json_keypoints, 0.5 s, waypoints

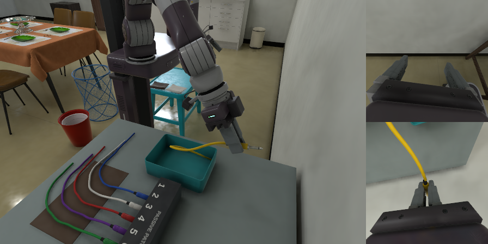R 526 -518 216, 52 -8 -85, 7 100 -5, 12. L 208 463 100, 79 -4 -61, -14 -98 -11, 94. Base. Camera 552 -912 559, -31 74 -59, 92 39 0
{"right": {"points": [463.5, -509.2, 317.6, 524.8, -534.4, 216.2, 527.0, -502.1, 214.8]}, "left": {"points": [113.7, 468.4, 173.9, 200.3, 407.0, 94.0, 216.2, 519.2, 106.4]}, "base": [0.0, 0.0, 0.000]}

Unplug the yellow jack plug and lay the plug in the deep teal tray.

{"right": {"points": [414.5, -479.1, 272.9, 488.7, -469.0, 178.6, 482.9, -449.9, 178.2]}, "left": {"points": [113.6, 468.3, 173.9, 200.2, 406.9, 94.1, 216.1, 519.1, 106.5]}, "base": [-0.2, 0.0, -0.001]}
